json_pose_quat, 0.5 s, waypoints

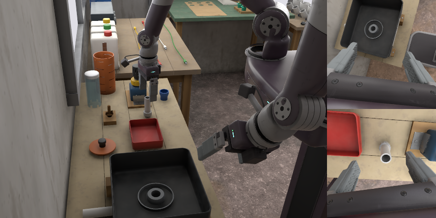R 424 -377 98, 1 0 -100, 25 -97 0, 94. L 338 239 268, 31 -52 -79, -95 -12 -29, 94. Base. Camera 572 791 729, -15 -84 -51, -99 16 2
{"right": {"position": [0.424, -0.377, 0.098], "rotation": [0.001, 0.992, 0.128, 0.003], "gripper": 0.094}, "left": {"position": [0.338, 0.239, 0.268], "rotation": [0.086, 0.681, -0.658, 0.309], "gripper": 0.094}, "base": [0.000, 0.000, 0.000]}

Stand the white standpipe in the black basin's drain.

{"right": {"position": [0.424, -0.387, 0.043], "gripper": 0.058}, "left": {"rotation": [0.086, 0.681, -0.658, 0.310]}}
